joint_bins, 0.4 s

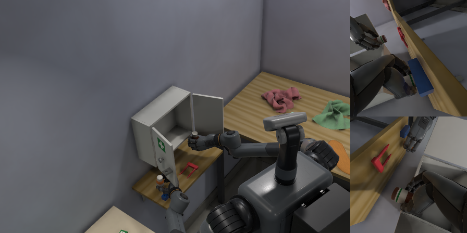R joints 35 41 -53 73 -22 2 1, 739 -132 138, 92 -7 -37, 7 100 0, 34, tips 17 19 123, 26 70 125, 6 70 125, -15 69 121. L joints 20 22 -36 62 -97 -13 56, 691 121 41, 87 37 -32, -41 91 -5, 33, tips 17 -20 124, 26 -69 125, 6 -70 125, -14 -65 121. Torso joints 712. Base. Camera -504 701 1501, 68 -40 -62, -56 -82 -9

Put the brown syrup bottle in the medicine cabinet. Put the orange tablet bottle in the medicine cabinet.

159 148 98 157 146 81 153 52 128 129 128 128 127 128 128 129 128 128 128 128 114 85 143 138 201 111 12 49 128 130 129 129 126 129 128 127 128 128 128 129 129 128 128 128
